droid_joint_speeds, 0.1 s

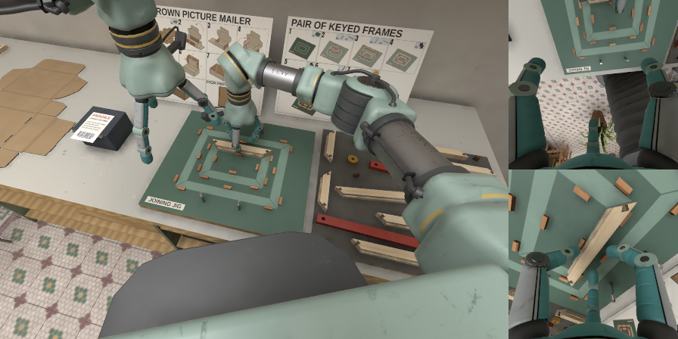R joints 75 12 -82 66 -137 109 -141, 574 -52 59, -6 2 -100, 93 -36 -7, 45, tips 0 -31 146, 26 16 146, -26 15 146. L joints 108 27 -93 108 -109 110 -45, 444 87 279, 0 0 -100, 0 -100 0, 142, tips 0 82 147, 71 -41 147, -71 -41 147. Torso joints 440. Base. Head -10 55. Camera 98 -11 603, 56 -10 -83, -17 -99 0

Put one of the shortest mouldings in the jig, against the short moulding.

[0.05, 0.45, 0.14, 0.50, -0.04, 0.19, 0.77, 0.68, 0.000, 0.000, 0.000, 0.000, 0.000, 0.000, 0.000, 0.000, 0.000, 0.00, 0.00, 0.00, 0.00, 0.00, 0.00, 0.00, 0.00, 0.000, 0.000, 0.000, 0.000, 0.000, 0.000, 0.000, 0.000, 0.000, 0.000, 0.000, 0.000, 0.00, 0.00, 0.00]
